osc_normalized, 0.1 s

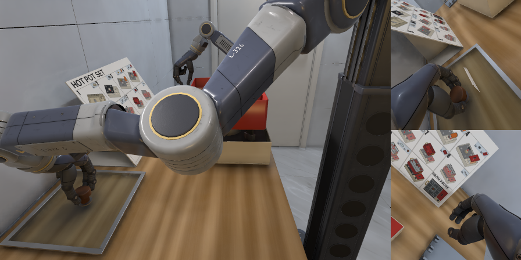R 464 -347 142, 0 0 -100, 96 26 0, 14, tips 15 32 125, 24 61 126, 6 61 125, -10 40 66, -22 39 60. L 561 286 41, 1 0 -100, -9 100 -1, 32, tips 16 -22 125, 24 -69 126, 6 -70 126, -10 -42 57, -22 -42 51. Base. Camera 190 653 399, 21 -88 -43, -98 -21 -5

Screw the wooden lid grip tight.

[-0.002, 0.001, 0.001, 0.000, 0.000, 0.000, 0.70, 0.000, 0.000, 0.000, 0.000, 0.000, 0.000, 0.000, 0.000, 0.000, 0.000, 0.000, 0.000, 0.000, 0.000, 0.000, -0.003, 0.001, 0.000, 0.000, 0.000, 0.000, 0.24, -0.001, 0.011, 0.001, 0.000, -0.012, 0.001, 0.000, -0.011, 0.001, 0.000, 0.000, 0.000, 0.000, 0.000, 0.000, 0.000, 0.000, 0.000]
